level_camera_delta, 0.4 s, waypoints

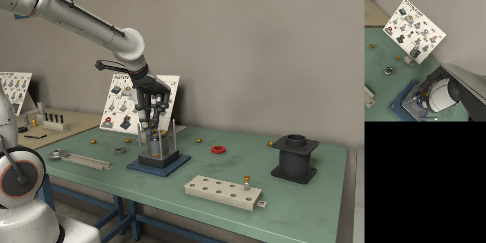R -135 277 953, -3 100 -6, 36 6 93, 4, tips 22 53 176, 34 76 178, 8 80 178, -14 61 80, -31 60 72. Base. Camera 432, -2 28 96, 100 5 0

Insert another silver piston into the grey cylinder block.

R500512500500500500496t500510497i499496499m501495498r500500500l501500500 B500500500
